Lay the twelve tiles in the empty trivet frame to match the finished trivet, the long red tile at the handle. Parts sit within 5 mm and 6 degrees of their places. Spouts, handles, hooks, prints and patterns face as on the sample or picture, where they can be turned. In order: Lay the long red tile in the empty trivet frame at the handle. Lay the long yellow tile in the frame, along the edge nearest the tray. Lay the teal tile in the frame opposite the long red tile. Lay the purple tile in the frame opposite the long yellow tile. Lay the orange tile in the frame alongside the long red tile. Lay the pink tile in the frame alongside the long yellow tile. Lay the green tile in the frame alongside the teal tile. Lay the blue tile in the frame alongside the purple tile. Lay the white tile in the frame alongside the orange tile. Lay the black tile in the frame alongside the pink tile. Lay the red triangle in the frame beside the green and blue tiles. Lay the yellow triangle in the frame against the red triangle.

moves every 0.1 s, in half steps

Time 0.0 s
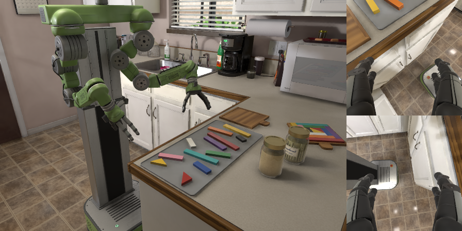C524 R442633503535590526566496425126t518426647i518574647m482574647r482426647e373604541 L533633571512580441401506488126t518574647i518426647m482426647r482574647e451598592

hold
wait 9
R500494500 L500494500
R500480500e500480500 L500480500e500482500
R497462501e500464500 L497462501e500464500
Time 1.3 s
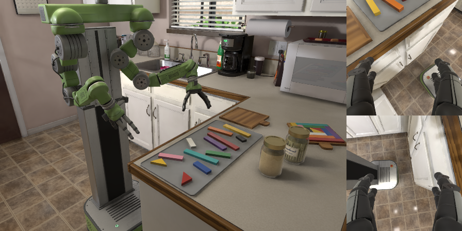C524 R443630503535590526566496425126t518426647i518574647m482574647r482426647e373603540 L533630571512580441401506488126t518574647i518426647m482426647r482574647e452597592

R497452501e500454500 L497450501e500454500
R497452501e500454500 L499452502e500454500
R500458500e500456500 L500458500e500456500
R500472500e499468502 L500472500e498466499
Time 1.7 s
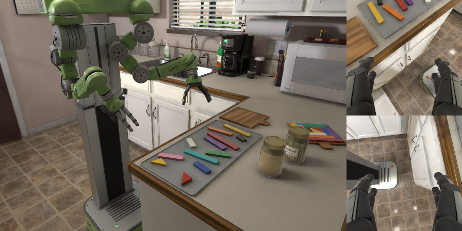C524 R442621503535590526566496425126t518426647i518574647m482574647r482426647e373593540 L533621571512580441401506488126t518574647i518426647m482426647r482574647e451587592

hold
hold
hold
hold
hold
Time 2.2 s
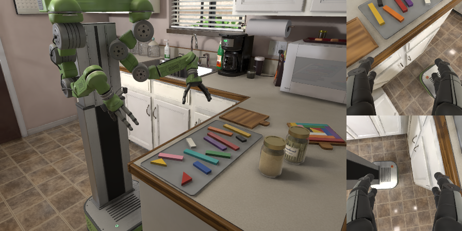C524 R443620503535590526566496425126t518426647i518574647m482574647r482426647e373591541 L533620571512580441401506488126t518574647i518426647m482426647r482574647e451585592

R503498492 L503496502t500495500i500505500m500505500r500495500
R508498484497502501500 L512494503t500490500i500510500m500510500r500490500
R517496468493504500500 L525488506501498498500t500488500i500512500m500512500r500488500
R527496453491506499500 L539484510501496498500t500490500i500511500m500511500r500489500
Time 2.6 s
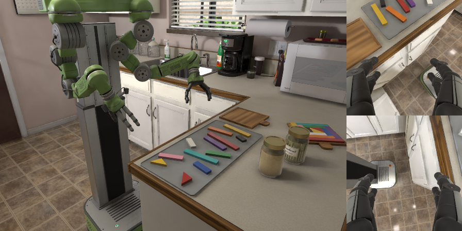C524 R445620498535591523565494424126t518426647i518574647m482574647r482426647e375592538 L536619572513580441401506487109t518562647i518438647m482438647r482562647e454585593

R539494430487510499500 L555478513502494497500t500493500i500511500m500511500r500489500
R546492411483514501500 L569474517502492497500t500495500i500511500m500511500r500489500
R547490402480516502500 L574472517502492497500t500495500i500511500m500511500r500489500
R541490399478516501500 L573472515503490495500t500494499i500511498m500511498r500489498
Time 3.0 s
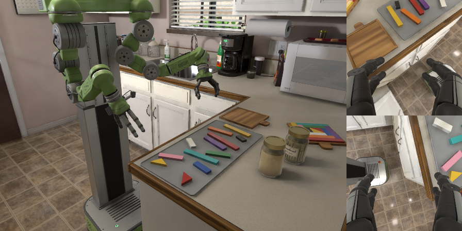C524 R454619479536593509557486419126t518426647i518574647m482574647r482426647e385593527 L551614575517580443402508482088t518555647i518451647m482451647r482549647e466584596

R525490395476516501500 L570474496503490495500t500493500i500511494m500511494r500489494
R508488392476516501500 L566478473501490494500t500492500i500512488m500512488r500488488
R489488392476516501500 L559480447501490494500t500491498i500513486m500513486r500487486
R472490393476516501500 L549484424503490495500t500491494i500511490m500511490r500489490
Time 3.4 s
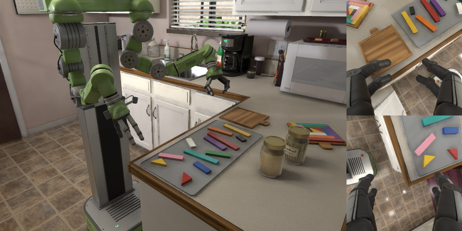C524 R456617456535593490549473417126t518426647i518574647m482574647r482426647e393595517 L565610568523581446404511476060t518544645i518468633m482468633r482532633e476583596

R454490399476518504500 L536490407504490493500t500491491i500504495m500504495r500496495
R443490406476518504500 L523494399504490493500t500491488i500502499m500502499r500498499
R432490413476516504500e498504492 L506496391501490494500t500489490i500502500m500502500r500498500e503516472
R422490421476516504500 L492498387501492494500t500491494i500501500m500501500r500499500
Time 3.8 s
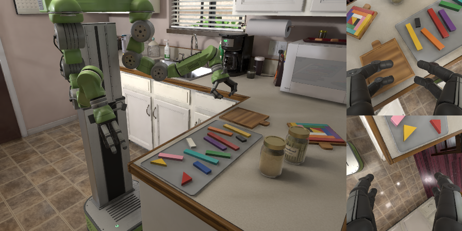C524 R444615436530591472540462417126t518426647i518574647m482574647r482426647e393596513 L570609546529581449406515470043t518531632i518472631m482472631r482528631e480584591

R415490429477516507500 L480500389501492494500t500498503i500507498m500507498r500493498
R412488434477516507500 L470500392501490494500t500506504i500501500m500501500r500499500
R409488439477518507500 L459504395502490497500t500501498
R406484442477518507500 L451502397502492497500t500497496
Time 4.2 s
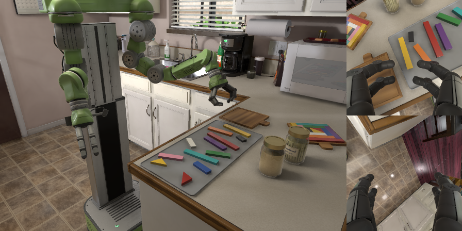C524 R426613422522587455532450419126t518426647i518574647m482574647r482426647e391598512 L564610524535581454409519464042t518531633i518474631m482474631r482526631e477586585

R404484450479516508500 L442502403502492497500t500496496r500501500
R404484457480516509500 L434504412500492496500t500498499
R415484466483514508500 L436504428500494496500t500498500
R430486476485512505500 L447502446501496498500t500498500
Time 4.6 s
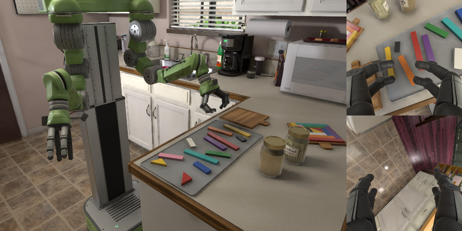C524 R407609413512581443527442423126t518426647i518574647m482574647r482426647e388599512 L551610506540581457411522459039t518528631i518473631m482473631r482527631e472586582

R453490485488508504500 L462500467501496498500
R471494494 L476500483
R487494499496502502500 L488500493
hold
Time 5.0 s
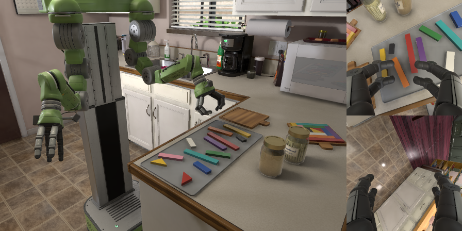C524 R402608411509579439525439425126t518426647i518574647m482574647r482426647e387600513 L547611502541581458412523458038t518527631i518473631m482473631r482527631e470586581

hold
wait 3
R498498503 L498498503
hold
hold
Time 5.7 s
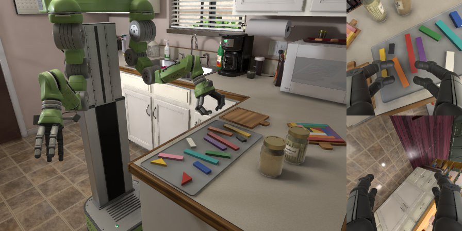C524 R401608411509579439525439425126t518426647i518574647m482574647r482426647e387600513 L547611502541581458412523458038t518527631i518473631m482473631r482527631e470586581

hold
B503498501
B512493505
B524485510
R501504494 B536478515
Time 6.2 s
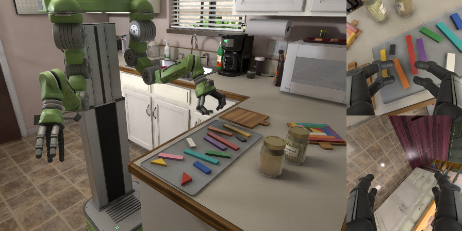C524 R404607408510578438526438426126t518426647i518574647m482574647r482426647e389600508 L548610501542580458413523457038t518527631i518473631m482473631r482527631e471586576

B545473519
L502504485 B549471521
B549470520
B544473518
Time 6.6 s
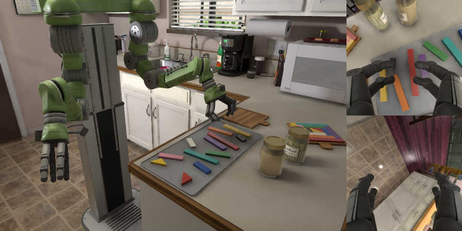C524 R419609382513579440531439427126t518426647i518574647m482574647r482426647e397600485 L558611484544581461415523452038t518527631i518473631m482473631r482527631e476586558

B536478515
B524486511
B511493505
hold
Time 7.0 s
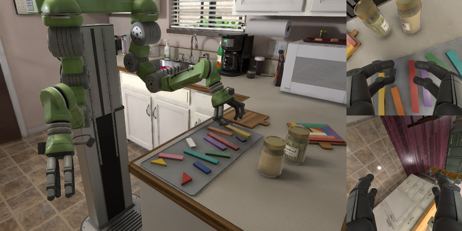C524 R428609370515579441533439428126t518426647i518574647m482574647r482426647e403600472 L563611476545581463417523449038t518527631i518473631m482473631r482527631e479586548

hold
hold
hold
hold
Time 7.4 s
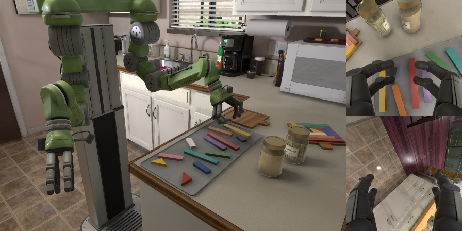C524 R427607372515578440533439428126t518426647i518574647m482574647r482426647e403600472 L562610478545581462417523449038t518527631i518473631m482473631r482527631e479586547

hold
hold
hold
hold
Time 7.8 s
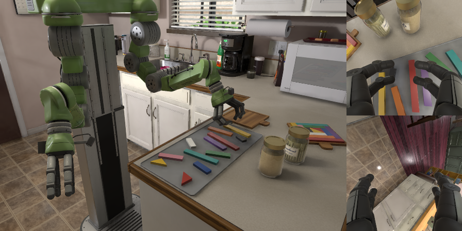C524 R428608371515579440533439428126t518426647i518574647m482574647r482426647e403600472 L563611477545581462417523449038t518527631i518473631m482473631r482527631e479586547

hold
L498502503501500503500
L499506502504498505500
L495512504508496510500
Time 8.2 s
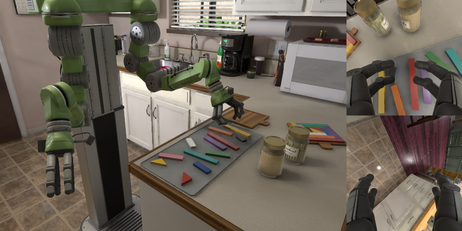C524 R428608371515579440533439428126t518426647i518574647m482574647r482426647e403600472 L563611477544582463417522449038t518527631i518473631m482473631r482527631e479586547

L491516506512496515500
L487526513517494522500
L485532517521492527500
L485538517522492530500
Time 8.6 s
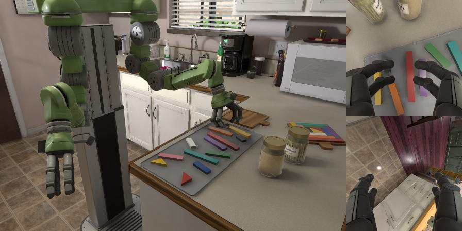C524 R428608371515579440533439428126t518426647i518574647m482574647r482426647e403600472 L560617480533591475416516448038t518527631i518473631m482473631r482527631e483582543

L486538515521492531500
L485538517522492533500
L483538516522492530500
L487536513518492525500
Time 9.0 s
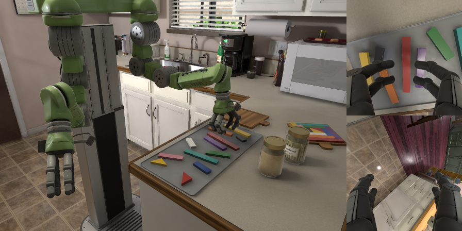C524 R428608371515579440533439428126t518426647i518574647m482574647r482426647e403600472 L557625483512599491417505445038t518527631i518473631m482473631r482527631e491577537

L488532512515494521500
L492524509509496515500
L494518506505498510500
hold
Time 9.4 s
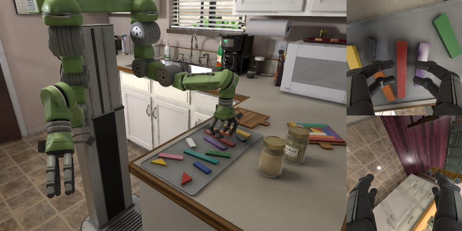C524 R428608371515579440533439428126t518426647i518574647m482574647r482426647e403600472 L555631485500600500419500442038t518527631i518473631m482473631r482527631e495575534

hold
hold
L496498507
L494496513
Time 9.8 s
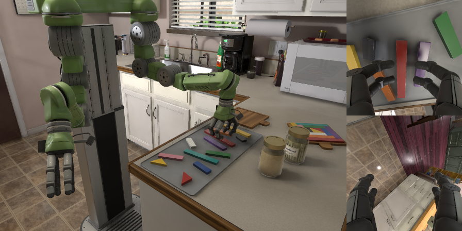C524 R428608371515579440533439428126t518426647i518574647m482574647r482426647e403600472 L554631485500600500419500442038t518527631i518473631m482473631r482527631e495575534

L489496526
L486494534
L487500529500498500500
L493502519
